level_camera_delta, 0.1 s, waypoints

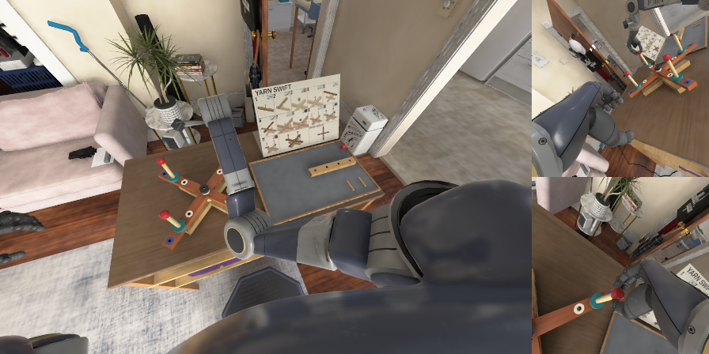R -167 471 470, 1 100 -1, -31 1 95, 18, tips 15 28 124, 24 61 125, 6 62 125, -11 43 56, -22 41 51. L -557 426 107, 21 91 35, -48 41 -78, 56, tips 15 -11 125, 21 -82 126, 4 -82 125, -13 -83 122, -27 -84 109. Base. Head -19 56. Camera 670, 0 83 56, 100 0 0

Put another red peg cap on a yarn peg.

R499503500500500500484t501511497i499494498m500495498r500500500l501500500 L500501500499500500501t500500500i500500500r500500500l500500500 B500500500 E505496
